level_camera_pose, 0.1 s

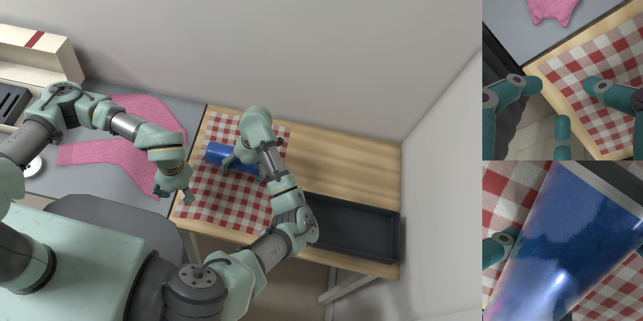R 52 981 525, -7 100 2, -25 0 -97, 98, tips 0 -51 147, 51 31 146, -51 33 146. L -137 902 398, 0 100 0, 25 0 97, 46, tips 0 31 146, 27 -16 146, -27 -15 146. Base. Camera 1010, 3 87 48, 100 -4 0
R513745381493600502475500403098t500500500i500500500m500500500 L466726349500600500525500597046t500500500i500500500m500500500 B500500500

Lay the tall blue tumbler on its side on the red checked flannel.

R513745381493600502475501403084t500512500i498495503m501492502 L466725349500600500525500597046
